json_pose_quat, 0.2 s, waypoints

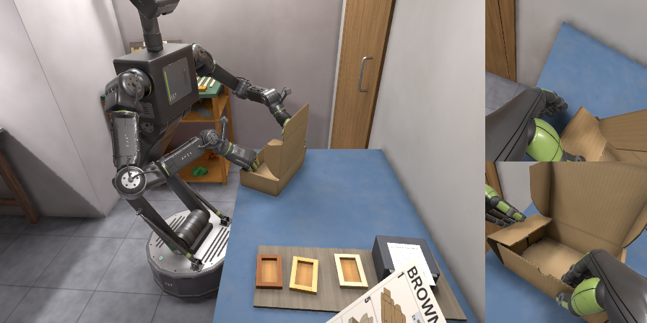R 410 -46 51, 1 49 -87, 100 6 4, 1, tips 15 37 125, 21 55 126, 4 52 126, -12 53 122, -27 56 110. L 532 132 79, 28 -80 -53, -69 -55 47, 79, tips 15 0 124, 21 -94 125, 4 -94 125, -12 -95 121, -28 -96 107. Base. Camera 801 -939 694, -36 76 -54, 92 39 -6
{"right": {"position": [0.410, -0.046, 0.051], "rotation": [0.168, -0.661, -0.707, -0.188], "gripper": 0.001, "thumb": [0.015, 0.037, 0.125], "index": [0.021, 0.055, 0.126], "middle": [0.004, 0.052, 0.126], "ring": [-0.012, 0.053, 0.122], "little": [-0.027, 0.056, 0.110]}, "left": {"position": [0.532, 0.132, 0.079], "rotation": [0.383, 0.831, -0.277, 0.293], "gripper": 0.079, "thumb": [0.015, 0.000, 0.124], "index": [0.021, -0.094, 0.125], "middle": [0.004, -0.094, 0.125], "ring": [-0.012, -0.095, 0.121], "little": [-0.028, -0.096, 0.107]}, "base": [0.000, 0.000, 0.000]}

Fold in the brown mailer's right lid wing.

{"right": {"position": [0.409, -0.047, 0.051], "rotation": [0.170, -0.662, -0.705, -0.189], "gripper": 0.000, "thumb": [0.020, 0.073, 0.106], "index": [0.019, 0.034, 0.116], "middle": [0.005, 0.041, 0.120], "ring": [-0.012, 0.047, 0.122], "little": [-0.028, 0.050, 0.110]}, "left": {"position": [0.531, 0.132, 0.080], "rotation": [0.380, 0.831, -0.280, 0.293], "gripper": 0.080, "thumb": [0.016, 0.001, 0.125]}, "base": [0.000, 0.000, -0.001]}
